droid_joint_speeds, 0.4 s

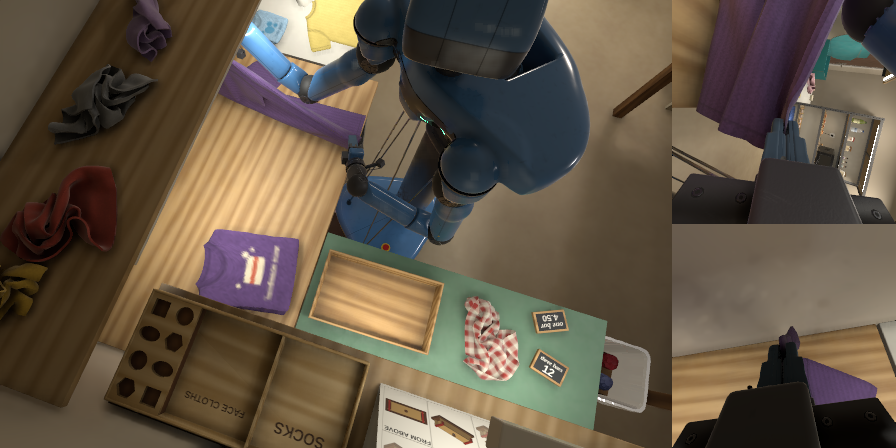R joints 48 31 106 3 -93 -3, 504 -666 297, 52 -48 -71, -68 -73 0, 6. L joints -51 -16 126 59 -72 23, 159 -170 172, -35 -87 -35, -26 -28 93, 4. Torso joints 672. Base. Camera 494 399 1398, -11 -24 -96, -90 43 0

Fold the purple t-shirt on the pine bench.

[-0.17, -0.05, -0.08, -0.15, 0.14, 0.10, 0.96, 0.20, 0.00, -0.06, 0.07, -0.14, -0.16, 0.97, 0.000, 0.000, 0.000, 0.000]
